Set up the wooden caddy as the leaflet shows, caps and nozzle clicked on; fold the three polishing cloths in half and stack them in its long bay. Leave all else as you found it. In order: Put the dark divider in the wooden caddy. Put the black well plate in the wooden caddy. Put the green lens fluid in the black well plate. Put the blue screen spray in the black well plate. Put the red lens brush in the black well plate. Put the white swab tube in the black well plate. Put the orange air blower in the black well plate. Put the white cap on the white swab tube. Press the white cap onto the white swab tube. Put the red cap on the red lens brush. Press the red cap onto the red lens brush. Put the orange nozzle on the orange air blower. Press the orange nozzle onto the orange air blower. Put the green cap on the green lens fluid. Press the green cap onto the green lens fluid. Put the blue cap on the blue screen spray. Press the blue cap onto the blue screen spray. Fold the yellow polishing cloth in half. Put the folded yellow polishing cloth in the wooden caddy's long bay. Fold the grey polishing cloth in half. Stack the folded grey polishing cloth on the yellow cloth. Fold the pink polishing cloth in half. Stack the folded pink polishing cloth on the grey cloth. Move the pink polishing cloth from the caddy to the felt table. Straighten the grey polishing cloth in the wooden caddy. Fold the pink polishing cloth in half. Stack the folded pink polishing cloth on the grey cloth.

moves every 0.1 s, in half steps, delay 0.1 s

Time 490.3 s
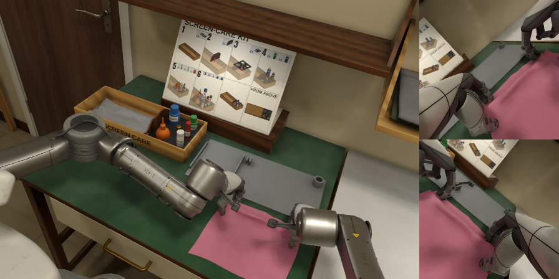C541 R577695384501600503533497594042t514522634i526580636m507580635r489544571e561617278 L534695406502600503441503419041t514477634i526421636m507420635r489457572e433649418

Rt500501500i500498500m500498500 L497502499t500499501i500502500m500502500
R497502497t500503500 L497502499502500499500t500497500i500503500r500500499
Rt500506499i500497499m500497499r500500497 L497502497t500494499i500504499m500503499r500500497
R497502497t500506499i500497499m500497499 Lt500494499i500504499m500503499
Rr500500497 L497502499r500500497
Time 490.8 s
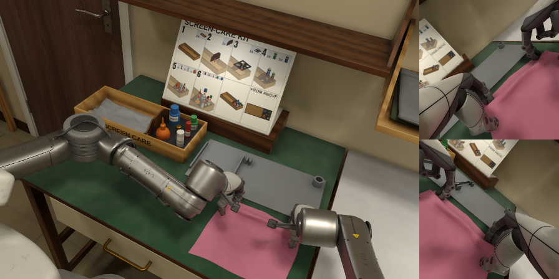C541 R576695384501600503533497594036t514525634i526576635m507577635r489544569e561617277 L533695406502600503441504419034t514475634i526425635m507424635r489457569e433649418

R497502497r500500497 L497502499t500495500m500502500r500500497
Rt500504500i500499500r500500497 L497502499i500501500r500500497
Rr500500497 L497502497i500502500m500501500r500499497
R495502498t500503500i500499500m500499500r500501498 Lt500495499m500502500
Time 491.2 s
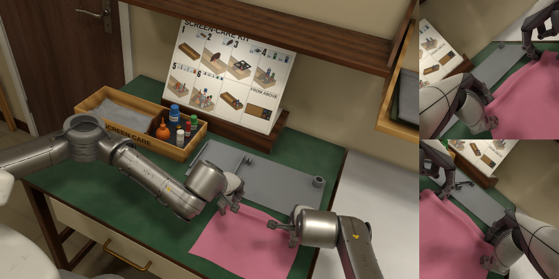C541 R576695384501600503533497594033t515527634i526575635m507575635r489544566e561617277 L533695405502600503441504419030t515473634i526427635m507425635r489456565e433649418

Rt500504500i500498500r500501498 L497502499t500495499i500502500r500499498
R497502497t500503500m500498500 L497502497i500502500m500502500r500499499
R497502497t500503500
Rt500503499i500498500m500498500 Lt500497500m500501500
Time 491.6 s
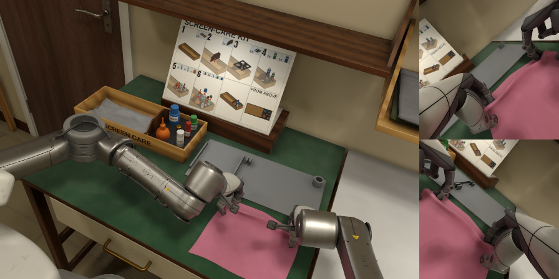C541 R576695383501600503533497594029t515528634i526573635m507574635r489545564e561617277 L533695405502600503441504419025t515470633i526429635m507427635r489455564e433649418

R497502497t500503499 L497502497t500497500i500501500m500501500
Rt500503500 Lm500501500
R495502498t500503500m500499500 L497502497t500497500i500502500m500502500
Rt500503500i500499500 Lt500497500
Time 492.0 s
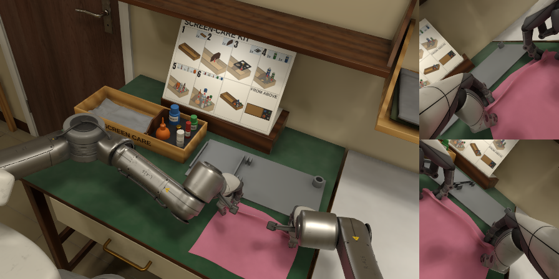C541 R576695383501600503533497594026t515530633i526572635m507572634r489545564e561617276 L532695405502600503441504419022t516468634i526430635m507429635r489455564e433649418

Rm500499500
Rt500502500i500498500m500499500 Lt500497499i500502500m500502500
Rm500499500 Lt500496499
Rt500503500m500499500
Rm500498500 Lt500497500i500501500m500501500
Ri500499500 Lt500497500
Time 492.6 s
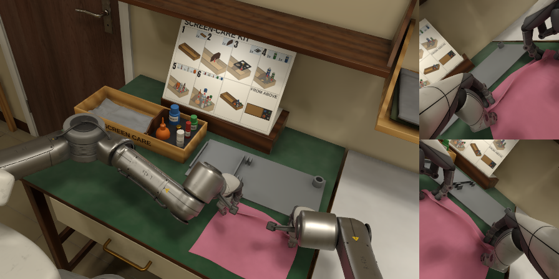C541 R576695382501600503533497594022t516532634i526570635m507570634r489545564e561617276 L532695404502600503441504419017t516466633i526433635m507432635r489455564e433649418

R498502501t500503499 Lt500497500i500501500m500501500
Rt500504499i500498500m500499500 Li500502500m500501500
Rt500504499 Lt500496499m500502500
Rt500503500 Lt500496499
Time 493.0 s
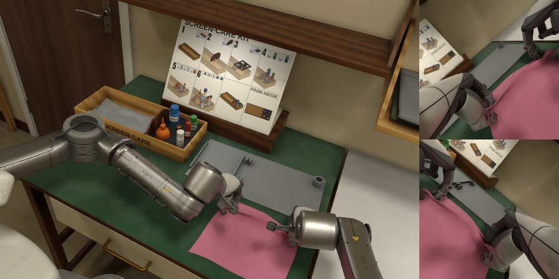C541 R576695383501600503533497594020t516533633i526568635m507569634r489545564e561617276 L532695404502600503441504419015t516465634i526435635m507433635r489455564e433649418

Rt500503500m500499500 Lt500496499i500501500
Rt500503500 Lt500497500
Ri500499500m500499500 Lt500499500
Rt500504499m500499500 Lr500500501
Rt500505499i500498500m500499500 Lt500499500r500501502
Rt500505499m500498500r500501499 Lt500496499i500502499m500502499r500500501
R498502501498500501500i499498500 L498502501498500501500t500495499r500500499
Rt500504499r500501499 L498502501496500501500t500495499m500502500r500499498
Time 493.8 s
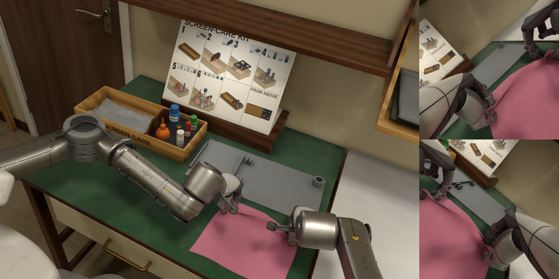C541 R576695383501600503533497594014t516536633i526567635m507566634r489545563e561617276 L532695404502600503441504419011t516463633i526437634m507435634r489455565e433649418

Rt500504499i500498499m500499499r500500499 Lt500497499r500499498
Rt500502500i500498500m500499500 Lt500497499r500499498
L500502500500500500500t500498500
R497502497497500499500t499501500 Lt500498500
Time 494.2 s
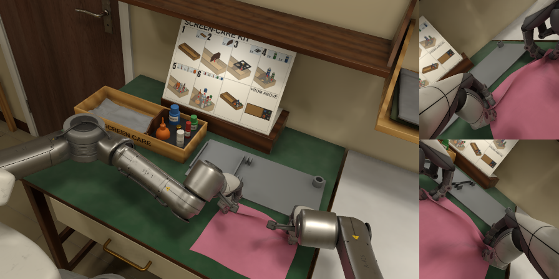C541 R576695383500600503533497594010t517539633i525565635m507565634r489546562e561617276 L532696405501600501441502419007t517460633i526437634m507437634r489454562e433650418

Rt500502500i500497500m500498500 Lt500498500i499501501
Ri500497499 Lt500498499m500501500
Lt500497499i500502500
Rt500502499i499496499m500498499 L497502499t500497500
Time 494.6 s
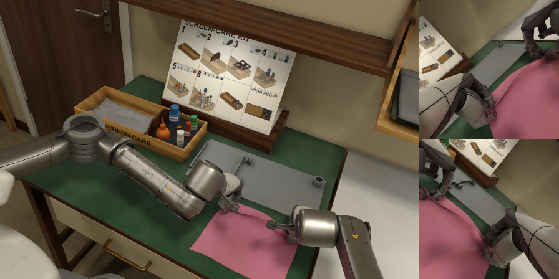C541 R576695383501600502533498594008t517541633i526565635m507564634r489546562e561617277 L533696405501600501441502419005t517459633i525438635m507437634r489454562e433649418

Rt500502499 Lt500498500m500501500
Rt500502500 Lt500498500i500501500
Rt499501500m500499500 Li500502500m500502500
Rt499501500
Rm500499500 Lt500498500
Rt499501500 Lt500497499i499503499
